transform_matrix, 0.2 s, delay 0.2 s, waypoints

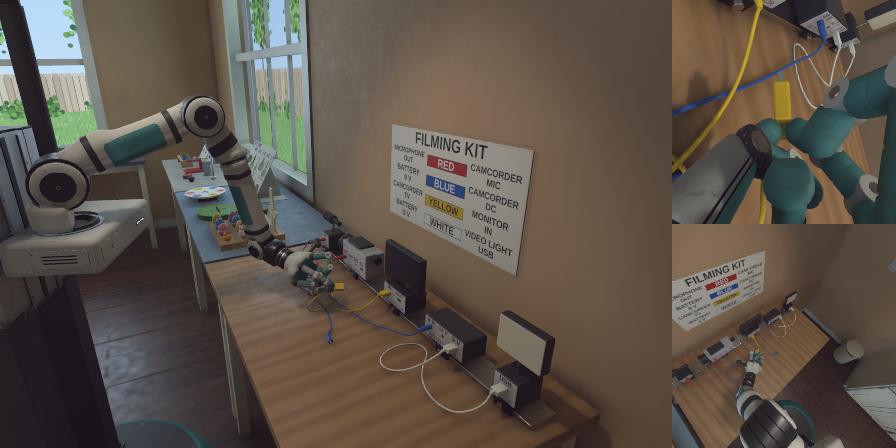R 676 68 84, 78 -53 -31, -53 -84 12, 22, tips 0 24 109, 26 -8 108, 7 5 142, 16 -19 81, -8 -5 142. Base. Camera 625 -966 649, 6 94 -34, 100 -7 -2
matrix: 0.327 -0.526 0.785 0.676 -0.073 -0.842 -0.534 0.068 0.942 0.117 -0.314 0.084; gripper: 0.022; thumb: 0.000 0.024 0.109; index: 0.026 -0.008 0.108; middle: 0.007 0.005 0.142; ring: 0.016 -0.019 0.081; little: -0.008 -0.005 0.142
base: 0.000 0.000 0.000

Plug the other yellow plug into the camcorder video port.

matrix: 0.307 -0.188 0.933 0.695 0.423 -0.851 -0.311 0.162 0.852 0.490 -0.182 0.079; thumb: 0.000 0.028 0.100; middle: -0.005 -0.005 0.132; ring: 0.012 -0.016 0.094; little: 0.006 0.003 0.131
base: 0.000 0.001 0.000
